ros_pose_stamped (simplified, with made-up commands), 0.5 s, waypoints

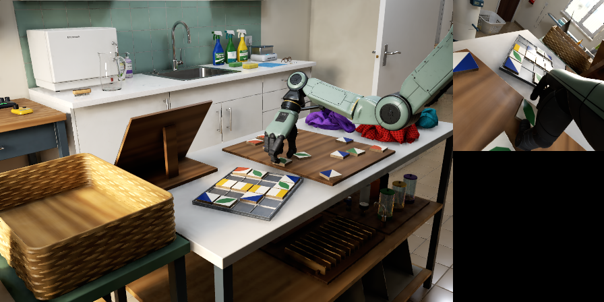R 585 234 20, 0 0 -100, -32 95 0, 31, tips 21 22 130, 22 91 131, 8 52 89, -13 48 79. Base. Camera -402 1028 488, 82 -48 -32, -51 -86 -2
pose: {position: {x: 0.5848, y: 0.2336, z: 0.0200}, orientation: {x: -0.165, y: 0.986, z: -0.001, w: 0.002}}
gripper: {position: 0.0306}
thumb: {thumb_x: 0.0215, thumb_y: 0.0219, thumb_z: 0.1302}
index: {index_x: 0.0215, index_y: 0.0907, index_z: 0.1315}
middle: {middle_x: 0.0081, middle_y: 0.0524, middle_z: 0.0893}
ring: {ring_x: -0.0135, ring_y: 0.0483, ring_z: 0.0793}
base: {forward: 0.0000, left: 0.0000, turn_left: 0.000}

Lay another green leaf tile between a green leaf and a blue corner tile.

pose: {position: {x: 0.5847, y: 0.2335, z: 0.0143}, orientation: {x: -0.169, y: 0.986, z: -0.003, w: -0.003}}
gripper: {position: 0.0291}
thumb: {thumb_x: 0.0214, thumb_y: 0.0239, thumb_z: 0.1292}
index: {index_x: 0.0215, index_y: 0.0887, index_z: 0.1305}
middle: {middle_x: 0.0081, middle_y: 0.0525, middle_z: 0.0895}
ring: {ring_x: -0.0135, ring_y: 0.0483, ring_z: 0.0794}
base: {forward: 0.0001, left: 0.0000, turn_left: 0.000}
